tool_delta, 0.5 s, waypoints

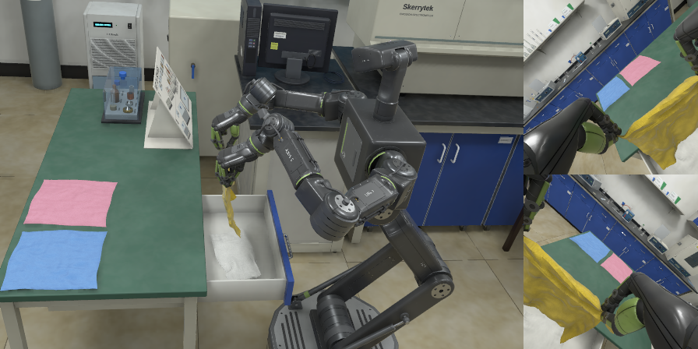R -44 863 1449, -6 100 -2, -97 -6 -24, 0, tips 16 33 124, 23 45 124, 7 46 125, -10 43 56, -22 42 51. L -18 838 1234, -8 100 -1, 100 8 1, 0, tips 14 -41 124, 26 -46 124, 7 -47 126, -10 -43 56, -22 -42 51. Base. Camera 1918, 5 55 84, 100 -9 0

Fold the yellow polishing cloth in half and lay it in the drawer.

R499508504501500500500t502522492i497492496m497491494r500500500l501500500 L499492504499501500500t505471486i492512494m497514491r500500500l500500500 B495500500
